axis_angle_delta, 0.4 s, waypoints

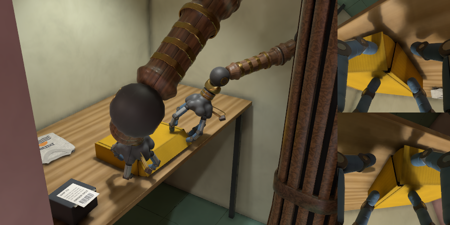R 500 -9 60, 34 42 -84, 14 86 48, 94, tips 0 -57 179, 55 -1 179, -1 57 179, -56 0 179. L 457 294 61, 42 -32 -85, -34 81 -48, 89, tips 0 54 179, 53 0 179, -1 -54 179, -55 0 179. Base. Camera -461 1039 829, 64 -64 -43, -71 -70 -1

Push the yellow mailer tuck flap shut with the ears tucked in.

right position: 0.0 -0.1 -0.6; rotation: -0.89 -0.45 0.09 0.7; gripper: 9.2; thumb: 0.0 0.0 0.0; index: 0.0 -0.1 0.0; middle: 0.4 -0.3 0.0; ring: 0.1 0.0 0.0
left position: -0.3 0.4 -0.2; rotation: 0.96 -0.26 -0.11 1.1; gripper: 8.6; thumb: 0.0 0.0 0.0; index: -0.2 0.4 -0.1; middle: 0.6 0.3 0.0; ring: 0.0 0.0 0.0
base: 0.0 0.0 0.0
